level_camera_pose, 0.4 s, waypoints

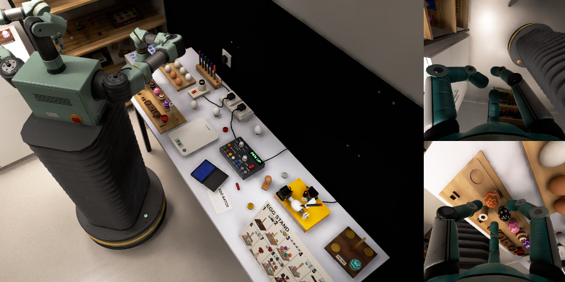R -372 1268 1392, 0 100 -1, 84 -1 -54, 49, tips 0 -33 146, 28 16 146, -28 16 147. L -799 1095 1374, 0 100 0, 98 0 -20, 10, tips 0 0 147, 16 -10 109, -16 -10 108. Base. Camera 1362, 0 81 58, 100 0 0
R407817598500600499584499446049t500500500i500500500m500500500 L300774594500600500598500480010t500500500i500500500m500500500 B500500500

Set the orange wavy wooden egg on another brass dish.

R405831599500600500585500448048 L300774593500600500598500480010
